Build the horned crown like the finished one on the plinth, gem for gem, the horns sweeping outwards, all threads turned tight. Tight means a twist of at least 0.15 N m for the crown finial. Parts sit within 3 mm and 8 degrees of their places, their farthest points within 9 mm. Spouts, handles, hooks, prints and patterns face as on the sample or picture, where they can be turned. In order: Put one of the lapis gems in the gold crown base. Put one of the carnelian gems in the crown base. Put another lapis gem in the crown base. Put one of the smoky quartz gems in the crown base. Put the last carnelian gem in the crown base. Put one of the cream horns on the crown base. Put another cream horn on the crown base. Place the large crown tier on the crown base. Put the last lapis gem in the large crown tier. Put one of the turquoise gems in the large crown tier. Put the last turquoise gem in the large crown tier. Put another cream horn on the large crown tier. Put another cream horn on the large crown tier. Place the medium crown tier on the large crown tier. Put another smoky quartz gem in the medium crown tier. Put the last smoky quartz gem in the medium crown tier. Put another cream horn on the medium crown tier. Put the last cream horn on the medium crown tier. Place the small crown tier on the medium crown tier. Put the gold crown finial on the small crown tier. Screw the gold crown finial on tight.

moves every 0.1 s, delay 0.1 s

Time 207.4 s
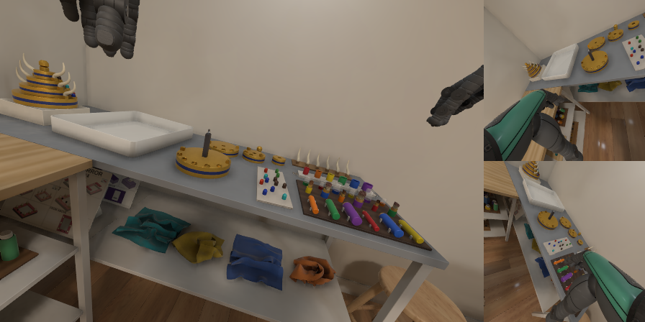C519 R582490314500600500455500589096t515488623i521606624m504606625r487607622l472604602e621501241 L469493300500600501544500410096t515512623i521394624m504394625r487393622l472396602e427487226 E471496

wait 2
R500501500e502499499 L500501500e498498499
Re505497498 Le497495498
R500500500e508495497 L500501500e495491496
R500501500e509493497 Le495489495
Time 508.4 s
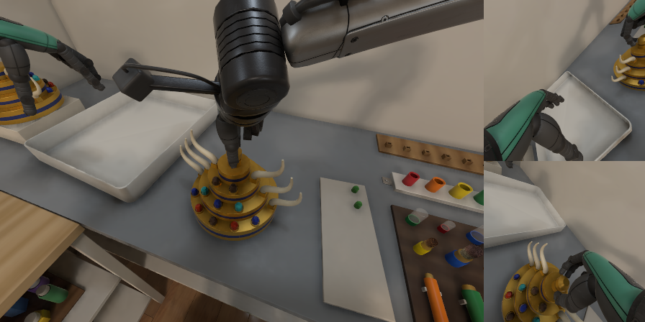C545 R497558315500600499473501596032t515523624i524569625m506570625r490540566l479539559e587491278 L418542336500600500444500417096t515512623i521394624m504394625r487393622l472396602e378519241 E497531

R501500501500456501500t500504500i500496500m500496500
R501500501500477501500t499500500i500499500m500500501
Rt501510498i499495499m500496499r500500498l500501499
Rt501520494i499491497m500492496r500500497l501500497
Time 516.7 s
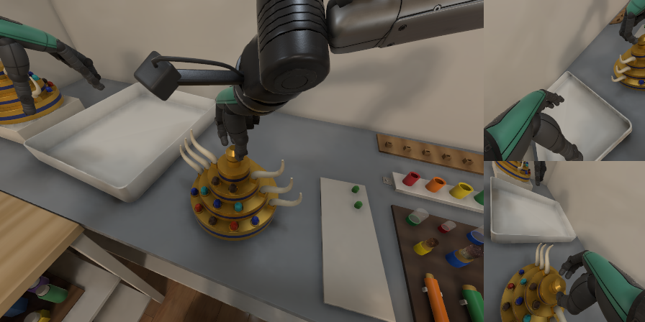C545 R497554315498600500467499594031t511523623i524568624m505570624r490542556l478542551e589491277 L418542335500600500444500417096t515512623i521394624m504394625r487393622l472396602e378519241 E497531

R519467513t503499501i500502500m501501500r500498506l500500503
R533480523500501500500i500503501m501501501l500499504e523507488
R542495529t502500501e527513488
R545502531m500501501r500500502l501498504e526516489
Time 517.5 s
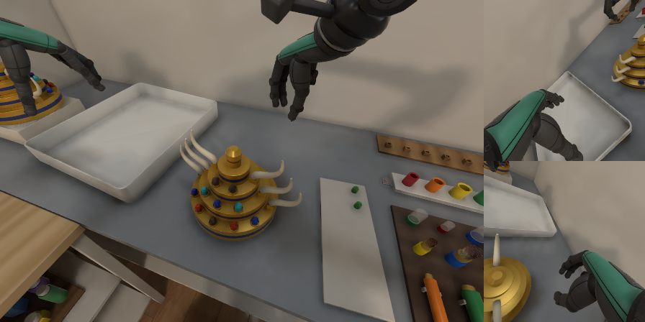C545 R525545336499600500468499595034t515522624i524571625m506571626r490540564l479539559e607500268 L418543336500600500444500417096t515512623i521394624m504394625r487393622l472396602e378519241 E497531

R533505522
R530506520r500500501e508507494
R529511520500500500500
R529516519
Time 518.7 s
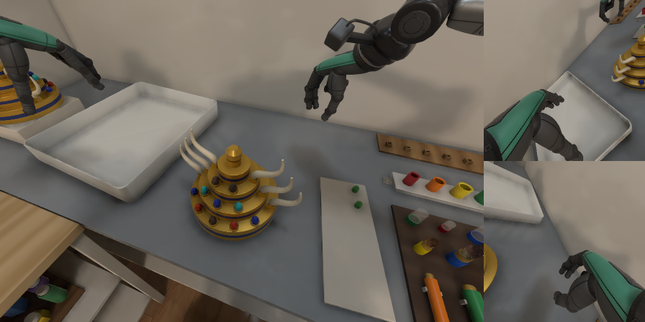C545 R544555348499600500468500595034t515522624i524571625m506571626r490540566l479539559e613508265 L418542335500600500444500417096t515512623i521394624m504394625r487393622l472396602e378519241 E497531

hold
hold
hold
hold
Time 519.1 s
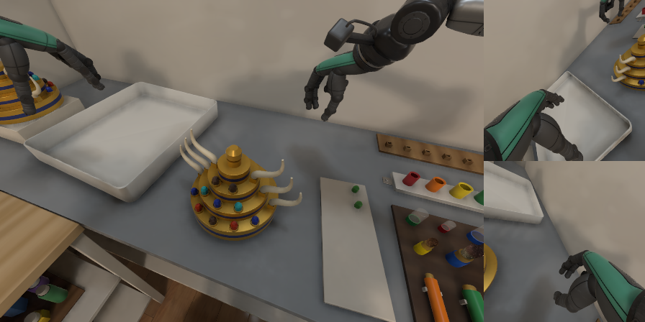C545 R544555348499600500468500595034t515522624i524571625m506571626r490540566l479539559e613508265 L418542335500600500444500417096t515512623i521394624m504394625r487393622l472396602e378519241 E497531

done
